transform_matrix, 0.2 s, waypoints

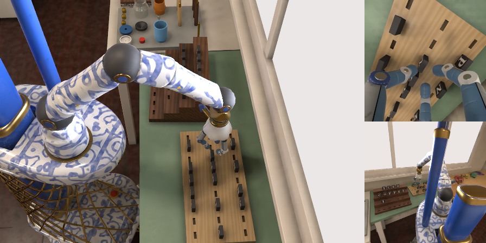R 520 168 100, -2 0 -100, 93 37 -1, 29, tips 0 -23 147, 19 11 147, -19 12 147. Base. Camera 638 -535 1218, -19 55 -81, 94 33 1
matrix: -0.372 0.928 -0.015 0.520 0.928 0.372 0.004 0.168 0.010 -0.012 -1.000 0.100; gripper: 0.029; thumb: 0.000 -0.023 0.147; index: 0.019 0.011 0.147; middle: -0.019 0.012 0.147
base: 0.000 0.000 0.000

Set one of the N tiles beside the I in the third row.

matrix: -0.372 0.928 -0.009 0.523 0.928 0.372 0.003 0.165 0.006 -0.007 -1.000 0.082; gripper: 0.030; middle: -0.020 0.012 0.147
